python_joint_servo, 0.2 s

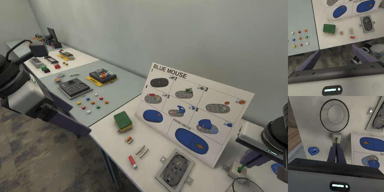R joints 103 74 -103 136 -103 90 -79, 366 -324 926, 20 -17 -96, 64 77 0, 5. L joints 63 59 -32 126 -89 102 16, 416 223 1054, 31 -29 -91, -68 -73 0, 128. Torso joints 347. Base. Camera 157 3 1332, 81 3 -59, 3 -100 0
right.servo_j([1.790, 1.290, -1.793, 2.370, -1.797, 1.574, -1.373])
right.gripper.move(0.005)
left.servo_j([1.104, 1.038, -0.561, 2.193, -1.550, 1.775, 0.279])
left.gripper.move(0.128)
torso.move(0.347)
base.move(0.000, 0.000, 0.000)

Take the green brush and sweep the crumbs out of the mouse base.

right.servo_j([1.799, 1.289, -1.785, 2.370, -1.783, 1.584, -1.374])
right.gripper.move(0.000)
